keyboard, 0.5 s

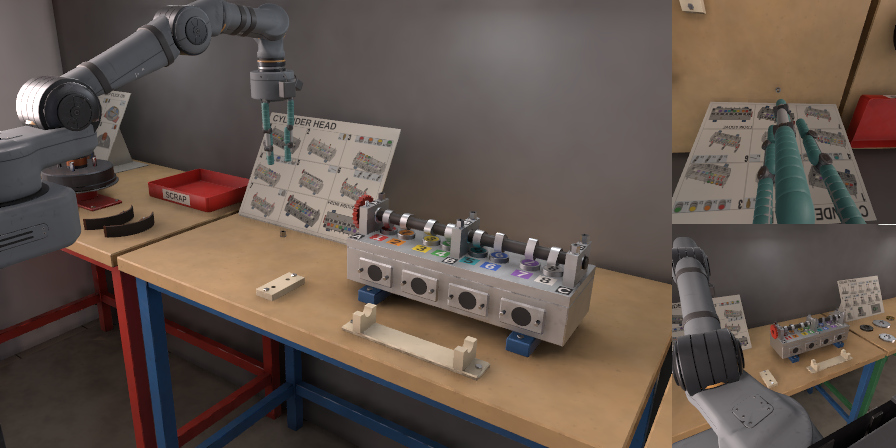R -144 333 1390, 1 100 -1, -99 1 -15, 40. Base. Camera 1359, 0 34 94, 100 0 0

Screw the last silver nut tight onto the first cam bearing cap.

B 0 -3 0.0
